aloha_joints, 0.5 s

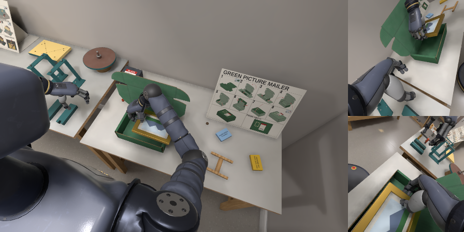R joints 39 9 -51 92 57 -88 -36, 439 48 145, -5 -15 -99, -8 99 -14, 15, tips 16 32 124, 21 62 125, 4 62 125, -12 60 121, -28 58 109. L joints 5 99 -30 129 85 -28 -5, 386 318 221, -1 0 -100, -76 65 0, 64, tips 15 -7 125, 23 -86 125, 6 -86 125, -10 -40 66, -22 -39 60. Torso joints 809. Base. Camera 81 -221 885, 51 13 -85, 32 -95 4
[0.083, 1.725, -0.524, 2.243, 1.476, -0.492, -0.089, 0.66, 0.015, -0.007, 0.125, 0.023, -0.086, 0.125, 0.006, -0.086, 0.125, -0.010, -0.040, 0.066, -0.022, -0.039, 0.060, 0.689, 0.155, -0.883, 1.598, 0.999, -1.543, -0.623, 0.15, 0.016, 0.032, 0.124, 0.021, 0.062, 0.125, 0.004, 0.062, 0.125, -0.012, 0.060, 0.121, -0.028, 0.058, 0.109, 0.809, 0.000, 0.000, 0.000]

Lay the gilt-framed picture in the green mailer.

[0.083, 1.726, -0.525, 2.244, 1.477, -0.489, -0.090, 0.66, 0.015, -0.007, 0.125, 0.023, -0.086, 0.125, 0.006, -0.086, 0.125, -0.010, -0.040, 0.066, -0.021, -0.039, 0.060, 0.677, 0.047, -0.932, 1.380, 0.956, -1.390, -0.733, 0.00, 0.018, 0.073, 0.101, 0.020, 0.037, 0.114, 0.005, 0.051, 0.120, -0.012, 0.052, 0.119, -0.028, 0.058, 0.109, 0.809, 0.000, 0.000, 0.000]
